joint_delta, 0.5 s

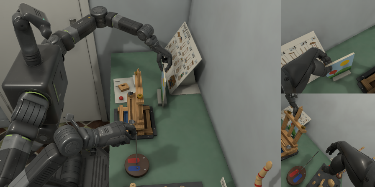R joints 146 104 -113 136 -90 57 -167, 372 -313 311, 38 18 -91, 82 38 42, 46, tips 15 16 124, 24 77 125, 6 77 125, -10 40 66, -21 39 59. L joints 103 52 -99 91 87 -48 44, 587 206 203, -3 -34 -94, -100 9 0, 3, tips 15 -38 124, 23 -56 125, 6 -55 125, -10 -40 64, -21 -39 58. Torso joints 276. Base. Camera 409 -800 1021, 3 71 -71, 100 -5 0

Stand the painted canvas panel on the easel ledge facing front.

R500500500500500500500499i500500500m500500500r500500500l500500500 L516498512496514476495497t502478492i498510496m499512495r500500495l501500496 B500500500
